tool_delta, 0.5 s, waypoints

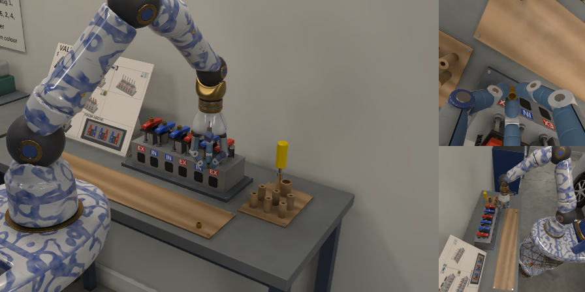R -4 619 1210, 0 100 0, -86 0 51, 7, tips 0 -11 146, 11 6 146, -9 6 146. Base. Camera 737, 2 43 90, 100 -4 0

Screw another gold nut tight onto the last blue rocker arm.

R421548453500500383493t500510495i488492493m513492492 B500500500
